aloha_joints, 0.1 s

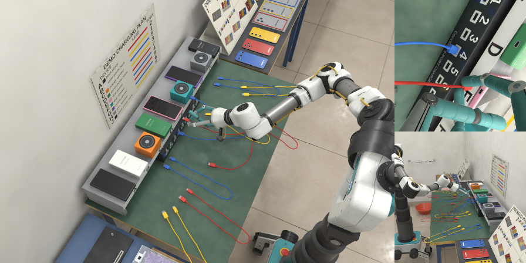R joints 40 54 -73 116 1 -61 79, 653 -218 104, 79 1 -61, 61 0 79, 35, tips 0 53 154, 9 3 198, -9 3 198. Torso joints 433. Base. Camera 223 572 1385, 25 -49 -83, -90 -44 -1
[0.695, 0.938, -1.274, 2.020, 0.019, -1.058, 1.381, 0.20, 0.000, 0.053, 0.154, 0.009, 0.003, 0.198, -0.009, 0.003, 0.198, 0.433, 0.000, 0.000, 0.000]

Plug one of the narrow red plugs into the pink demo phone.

[0.702, 0.935, -1.275, 2.020, 0.030, -1.065, 1.372, 0.12, 0.000, 0.053, 0.154, 0.005, 0.003, 0.197, -0.005, 0.003, 0.197, 0.433, 0.000, 0.000, 0.000]
